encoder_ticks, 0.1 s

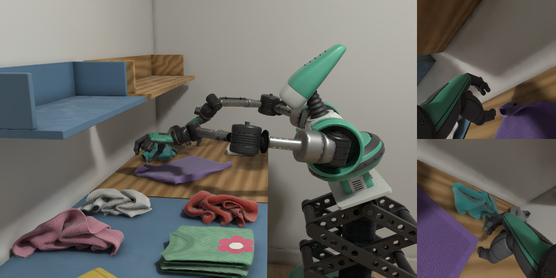R joints 127 49 -92 97 64 -85 73, 675 -228 70, 0 0 -100, 91 -42 0, 36, tips 15 21 124, 24 72 125, 6 72 125, -10 40 66, -22 39 59. L joints 124 21 -103 78 27 -66 89, 813 73 89, 57 13 -81, -80 -16 -58, 41, tips 15 -19 124, 24 -75 125, 7 -75 125, -10 -40 66, -21 -39 60. Torso joints 58. Base. Camera 339 1505 511, 15 -96 -23, -99 -15 0
3488,2605,1001,3150,2772,1082,2879,36,15,21,124,24,72,125,6,72,125,-10,40,66,-22,39,59,3459,2284,878,2932,2356,1294,3064,41,15,-19,124,24,-75,125,7,-75,125,-10,-40,66,-21,-39,60,58,0,0,2048

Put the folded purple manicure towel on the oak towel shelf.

3487,2638,1020,3159,2800,1132,2765,36,15,21,124,24,72,125,7,72,125,-10,41,66,-21,39,59,3487,2321,896,3010,2422,1273,3024,41,15,-19,124,24,-75,125,7,-75,125,-10,-41,66,-21,-39,60,57,0,0,2048
